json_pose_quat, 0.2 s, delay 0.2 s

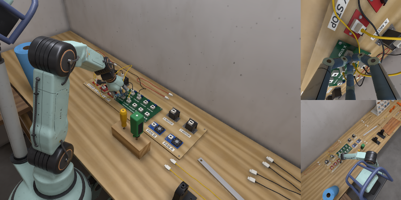R 436 152 911, 40 -2 -92, 92 4 40, 7, tips 0 -8 144, 12 5 146, -13 5 146. Base. Camera -105 -528 1679, 55 47 -69, 68 -73 4
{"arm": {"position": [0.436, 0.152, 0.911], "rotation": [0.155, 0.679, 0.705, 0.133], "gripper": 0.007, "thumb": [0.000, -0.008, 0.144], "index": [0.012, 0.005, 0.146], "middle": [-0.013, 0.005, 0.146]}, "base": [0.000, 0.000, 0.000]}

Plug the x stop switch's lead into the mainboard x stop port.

{"arm": {"position": [0.437, 0.152, 0.905], "rotation": [0.155, 0.679, 0.705, 0.132], "gripper": 0.000, "thumb": [0.000, 0.004, 0.137], "index": [-0.010, -0.005, 0.131], "middle": [0.009, -0.005, 0.132]}}
